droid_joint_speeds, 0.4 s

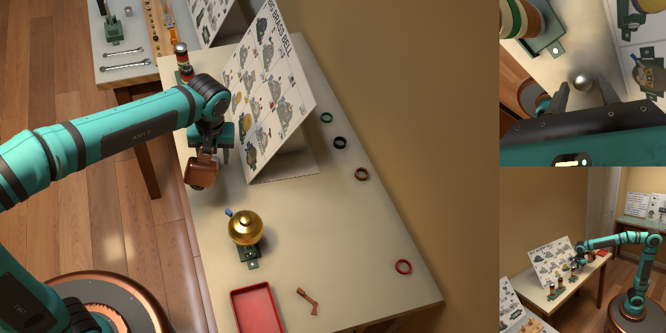R joints -10 -5 113 0 73 135, 582 88 30, 0 0 -100, 81 -59 0, 53. Camera 266 -535 959, 33 48 -81, 82 -57 0

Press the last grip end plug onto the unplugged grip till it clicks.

[0.00, 0.00, 0.00, 0.00, 0.00, 0.00, 0.89]
